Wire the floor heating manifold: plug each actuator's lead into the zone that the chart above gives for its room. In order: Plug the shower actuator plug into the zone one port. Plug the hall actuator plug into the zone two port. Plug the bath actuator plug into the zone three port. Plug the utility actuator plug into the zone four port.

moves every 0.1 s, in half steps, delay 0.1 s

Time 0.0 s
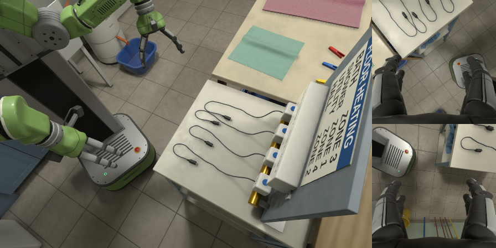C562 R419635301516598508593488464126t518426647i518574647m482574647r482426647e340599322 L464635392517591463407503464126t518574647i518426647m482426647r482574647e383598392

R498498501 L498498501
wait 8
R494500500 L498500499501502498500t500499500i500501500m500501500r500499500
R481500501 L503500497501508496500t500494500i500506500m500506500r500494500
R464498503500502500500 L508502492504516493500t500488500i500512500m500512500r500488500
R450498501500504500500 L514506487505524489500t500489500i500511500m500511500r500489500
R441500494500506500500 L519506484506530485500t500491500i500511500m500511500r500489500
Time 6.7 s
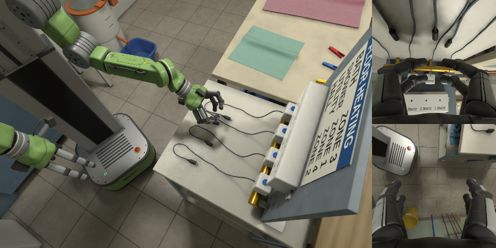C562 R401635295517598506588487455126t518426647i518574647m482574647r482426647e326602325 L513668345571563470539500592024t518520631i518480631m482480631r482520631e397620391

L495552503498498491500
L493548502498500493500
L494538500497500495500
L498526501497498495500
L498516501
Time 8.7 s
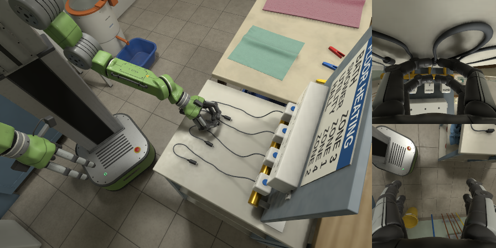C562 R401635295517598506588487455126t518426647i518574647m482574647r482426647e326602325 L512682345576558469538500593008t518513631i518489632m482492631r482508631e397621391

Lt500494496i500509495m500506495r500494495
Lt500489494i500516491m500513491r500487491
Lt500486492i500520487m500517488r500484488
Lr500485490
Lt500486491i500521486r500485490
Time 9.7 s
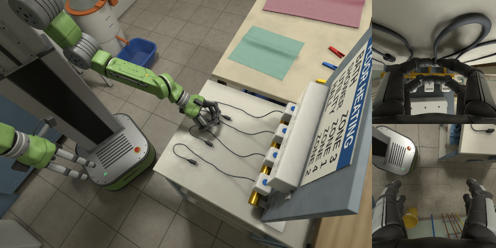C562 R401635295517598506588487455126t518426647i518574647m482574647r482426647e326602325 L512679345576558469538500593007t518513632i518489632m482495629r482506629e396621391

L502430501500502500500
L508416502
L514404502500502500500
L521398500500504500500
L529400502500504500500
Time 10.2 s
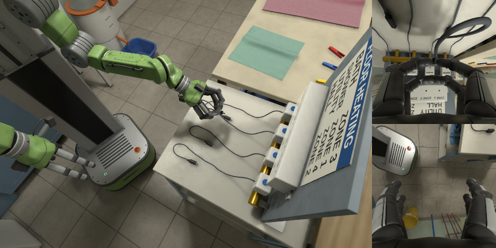C562 R401635295517598506588487455126t518426647i518574647m482574647r482426647e326602325 L515657345575558468540500592007t518513632i518489632m482495629r482506629e395620392

L539402500500504500500
L548406499500504500500e561488483
L561414498500504500500e572484480
L574426495500506500500e582474479
L584444490500506500500e591466479
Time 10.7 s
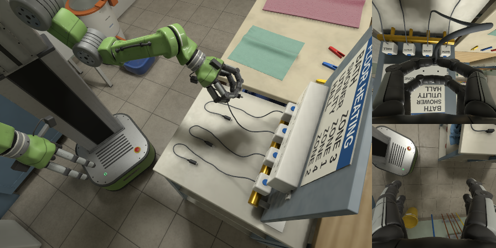C562 R401635295517598506588487455126t518426647i518574647m482574647r482426647e326602325 L529632344574557464543500590007t518513632i518489632m482495629r482506629e408616388

L589462485500504500500e593462480
Re500498500 L586480480500504500500e586462480
L579494476500504500500
L567504477501504498500
L551510479
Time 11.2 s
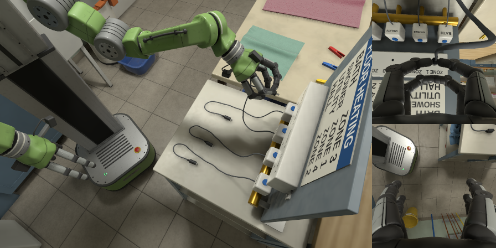C562 R401635295517598506588487455126t518426647i518574647m482574647r482426647e326602325 L553626339572558461548500588007t518513632i518489632m482495629r482506629e432606383

L536512483500502500500
L523510485
L510506492
hold
hold
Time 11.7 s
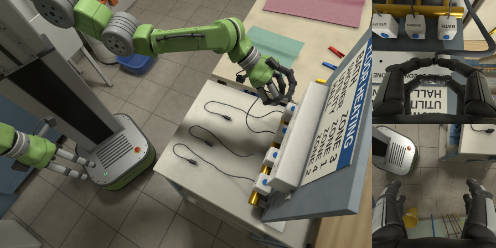C562 R401635295517598506588487455126t518426647i518574647m482574647r482426647e326602325 L561629335571558460549500587007t518513632i518490631m482495629r482506629e442599380

hold
hold
L503500497
L508502494
L510500492
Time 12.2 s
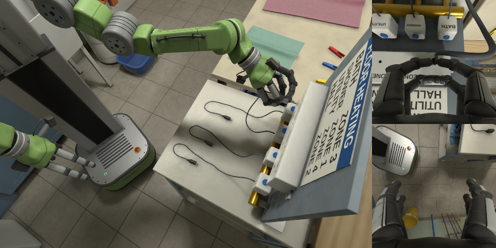C562 R401635295517598506588487455126t518426647i518574647m482574647r482426647e326602325 L562630335571558460549500587007t518513632i518490631m482495629r482506629e442599380

L508498492
L508496494
L505496495
L503496497t500485489i500520487
hold
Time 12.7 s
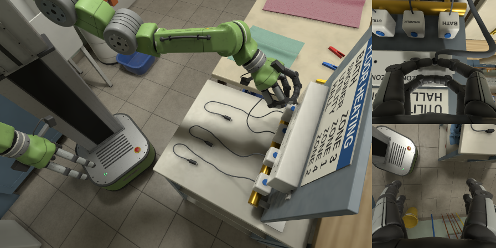C562 R401635296517598506588487455126t518426647i518574647m482574647r482426647e326602325 L564630333571558460549500587007t518513632i518489631m482495629r482506629e445596379

hold
L507498496
L512498495
L514496494
L515494492
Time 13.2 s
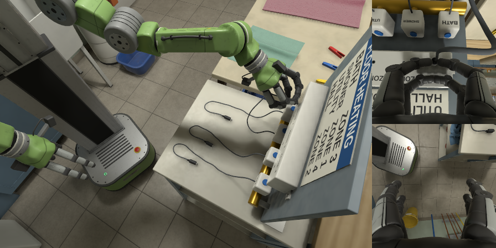C562 R401635296517598506588487455126t518426647i518574647m482574647r482426647e326602325 L565630333571558460549500587008t519513631i518489631m482495629r482506629e446595378

L513494491
hold
hold
hold
hold
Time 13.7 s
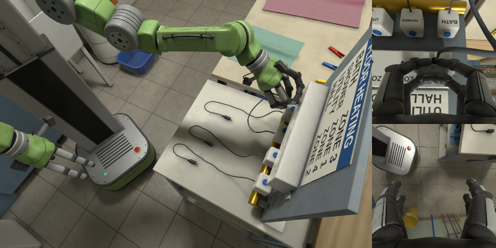C562 R400635296517598506588487455126t518426647i518574647m482574647r482426647e326602325 L566630333571559460549500587008t519512631i518488631m482495629r482506629e448594378

hold
L500496494
L488496499t500486491
L487496501
hold
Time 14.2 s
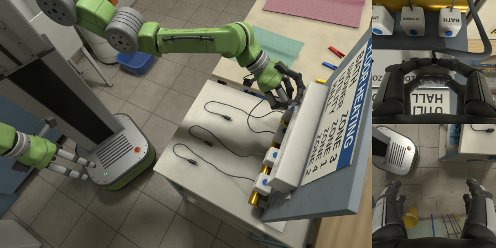C562 R401635295517598506588488455126t518426647i518574647m482574647r482426647e326602325 L566630332571558460549500587007t519512631i518489632m482495629r482506629e447595378

L496496501
L501496498
L505496497
L509496496
L509496496
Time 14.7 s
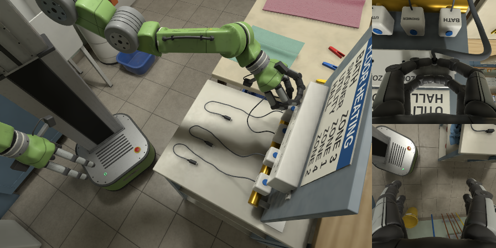C562 R400635296517598506588487455126t518426647i518574647m482574647r482426647e326602325 L566630332571558460549500587007t519512631i518489632m482495629r482506629e447595378

hold
hold
hold
hold
L498496499
L491496502
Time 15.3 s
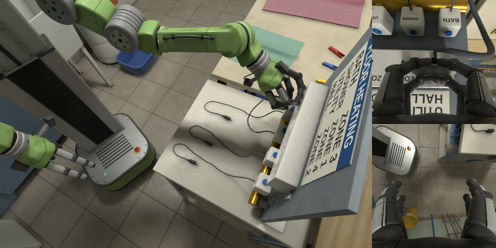C562 R401635296517598506588487455126t518426647i518574647m482574647r482426647e326602325 L567630332571558460549500587007t519512631i518488632m482495629r482506629e448594377

L489496501t500487491i500521485
hold
hold
hold
L493498502
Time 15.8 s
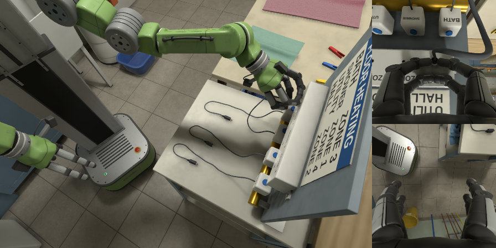C562 R401635295517598506588487455126t518426647i518574647m482574647r482426647e326602325 L566630332571558460549500587007t519512631i518489632m482495629r482506629e446595378

Lt499489493i501517489m500512492r500488493
L496498501t500496498i500506497m500504498r500496498
Lt500501500i500499500m500499500r500501500
Lt500502500
L498498499t500502500i500497500m500499500r500502500
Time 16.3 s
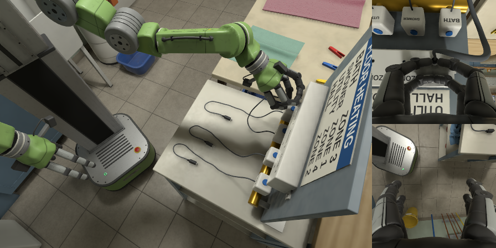C562 R401635296517598506588487455126t518426647i518574647m482574647r482426647e326602325 L566630332571558460549500587007t519513632i518489632m482494630r482506629e446595378

Lt500504500i500495500m500494500r500505500
Lt500508500i500491499m500488501r500511501
Lt500505499m500488501r500511501
Li500496499
hold
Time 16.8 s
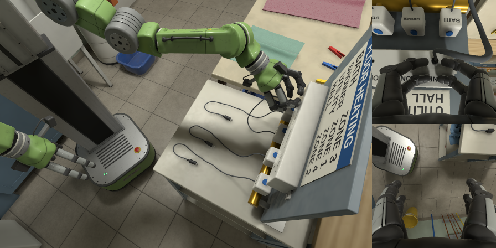C562 R401635295517598506588487455126t518426647i518574647m482574647r482426647e326602325 L566630332571558460549500587023t519520631i518481631m482484630r482516630e447595378

L495496503
L489490503
L480482505
L468476504502498501500
L456474500
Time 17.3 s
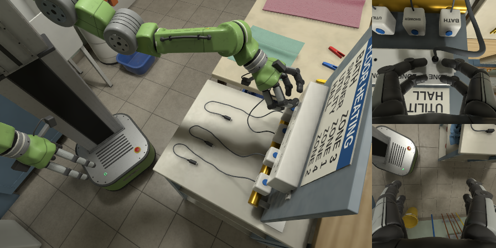C562 R401635295517598506588487455126t518426647i518574647m482574647r482426647e326602325 L564628333571558460549500587024t519520630i518480631m482480631r482520630e445597378

L442476492
L428482484499500502500
L415490477501500502500
L408496471501500502500
L406504466501500502500
